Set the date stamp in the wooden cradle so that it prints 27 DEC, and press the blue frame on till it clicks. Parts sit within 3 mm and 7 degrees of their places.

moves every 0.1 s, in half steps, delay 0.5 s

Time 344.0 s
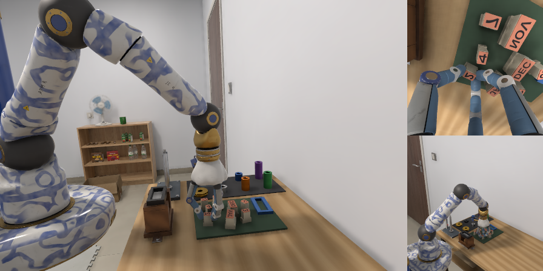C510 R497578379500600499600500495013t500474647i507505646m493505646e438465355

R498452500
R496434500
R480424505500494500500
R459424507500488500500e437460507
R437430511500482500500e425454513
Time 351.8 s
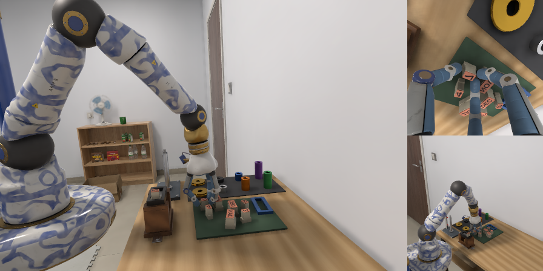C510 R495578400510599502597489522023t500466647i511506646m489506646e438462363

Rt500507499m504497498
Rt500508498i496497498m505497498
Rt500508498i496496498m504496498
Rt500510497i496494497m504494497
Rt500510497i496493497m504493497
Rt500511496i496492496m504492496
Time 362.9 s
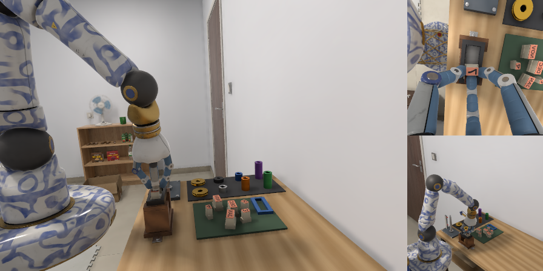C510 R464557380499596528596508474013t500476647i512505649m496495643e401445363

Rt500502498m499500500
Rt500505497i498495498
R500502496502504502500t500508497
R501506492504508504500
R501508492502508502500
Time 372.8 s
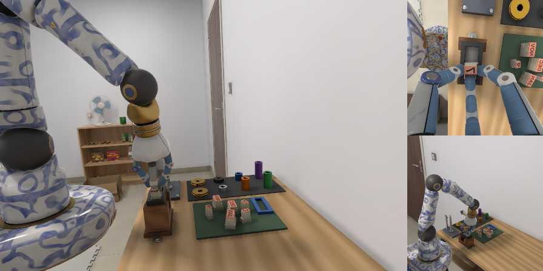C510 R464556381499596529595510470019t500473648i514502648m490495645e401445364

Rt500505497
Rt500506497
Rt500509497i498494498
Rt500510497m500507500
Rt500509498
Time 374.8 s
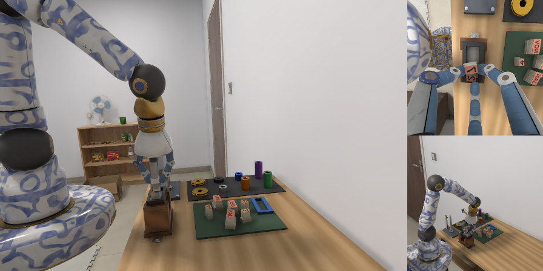C510 R463554380493596527593517466028t500474647i516502649m480511649e403446363

R494508496501518488500
R496508496501514492500
R498510496500508496500
R498512496
R498510496
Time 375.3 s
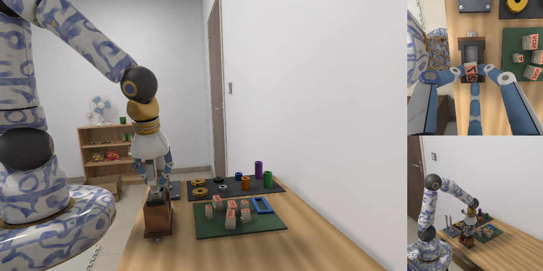C510 R463556380502596527589511457028t500474647i516502649m480511649e398444369

R500510496
R500510494
R500510494t500501501m495503501
R500508496t500502501
R498506498t500504500i495494497m495503501
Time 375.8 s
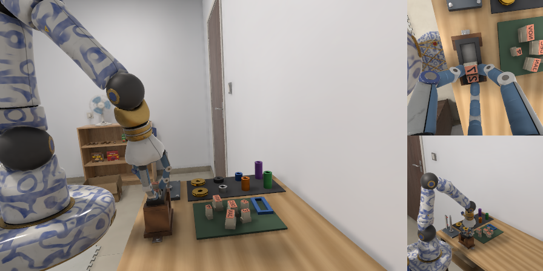C510 R462559379509596527586507449028t500474647i516502649m480511649e397444370

Rt500506498i496494497m495503500
Rt500508497m495503500
Rm495503500
R500500500t500497500i499497499m494503501
Rt500496499i503502500m494503501
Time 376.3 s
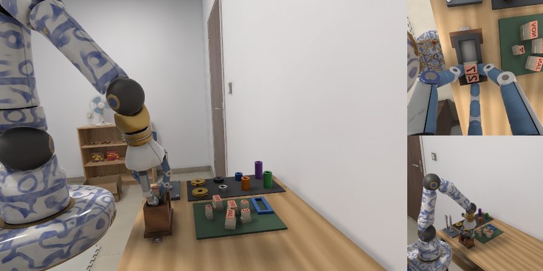C510 R463561378509596527586507449032t500473648i517501649m476514649e399444367

Rt500496499m495503500
Rt500496499i503502500m495503500
Rt500493500i503503500m496503500
Ri501505500m495503500
Rt500497501i500507500m495503500
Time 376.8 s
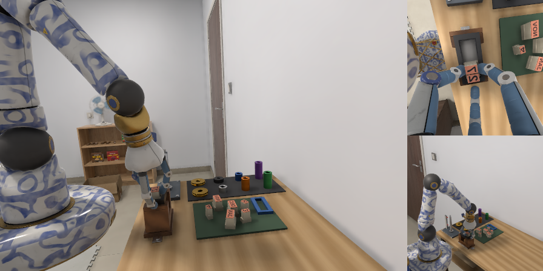C510 R463561378509596527586507449038t500473647i518501649m469518650e399444367

Ri500507499m496503499
Rt500501500i501505499m496503499
Ri502503499m496503499
Ri503503499m495503499
Rm495503499
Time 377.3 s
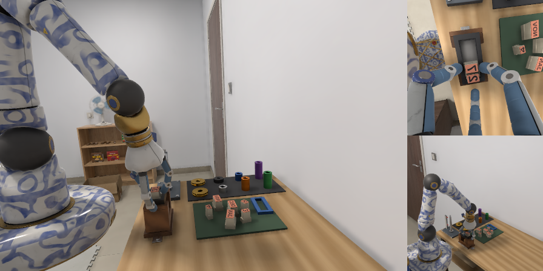C510 R463561378509596527586507449051t500465647i521506649m462522650e399444367

Ri501501499m494503499
Ri500500499m494503499
R500492500m494503499
R502480498m495503499
R506460498498500500500m495503499
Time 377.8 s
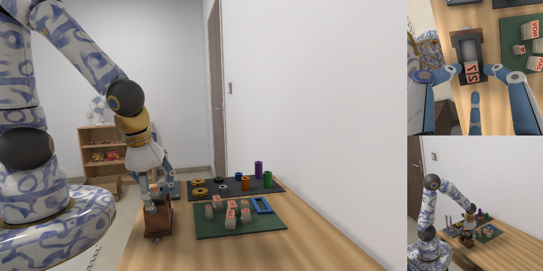C510 R463561378509596527586507449058t500466647i523513648m456526649e399444367

R510440501496496500500m496502499
R523446510492486499500
R545474517488474497500
R561498520486468497500
R567506523484466497500e562518422
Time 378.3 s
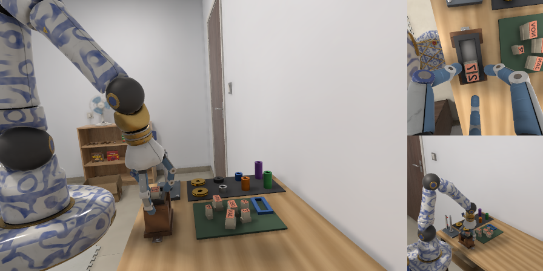C510 R463558377509596527586506449064t500466647i523513647m448530648e397444371

R570512525484466497500e575528429
R576520526484466499500
R580532526486470499500
R584542528486474499500
R584548528488476499500
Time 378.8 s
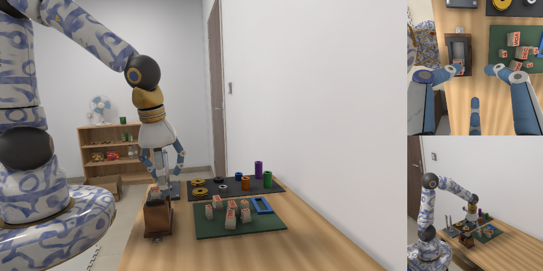C510 R473550381506598519594501466067t500466647i523513647m445532647e403445364

R584552528490478499500
R580552526492480499500
R576548524492482501500
R563538519492486499500e563556515
R541526513494490500500e539538511
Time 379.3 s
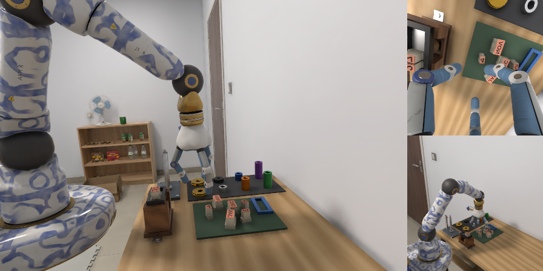C510 R494558387502600507600499494067t500466647i523513647m445532647e429458356

R520512505498494498500
R508504501
hold
hold
hold
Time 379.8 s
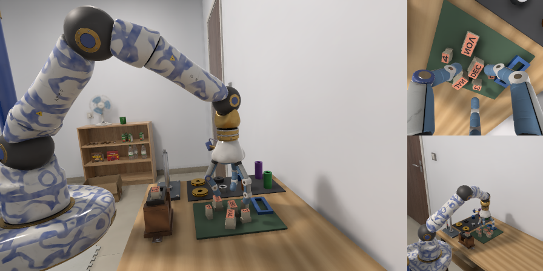C510 R513570393500600500599500510067t500466647i523513647m445532647e449473359

hold
Ri497498501m507496501
hold
Rm505497502
Ri497499501m504498502
Ri497499500m504498501
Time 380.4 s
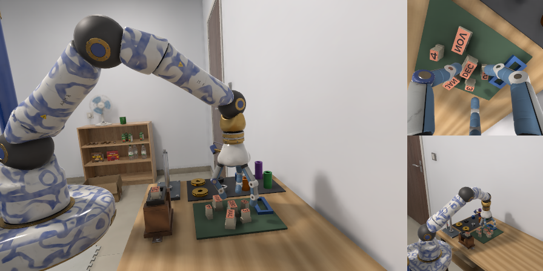C510 R515571394500600500599500512067t500466647i523513647m445532647e449474359

Ri497498501m505497501
Ri496498500m506497501
Ri496498500m505497501
Ri495497499m505497501
Ri495497498m506497500
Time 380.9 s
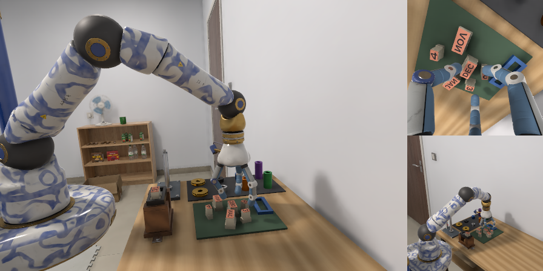C510 R515571394500600500599500512058t500466647i519511648m452528649e449474359

Ri495497498m506497500
Ri497498499m506497500
R500500500m505497500
R502508502m505497500
R502516502m505497500
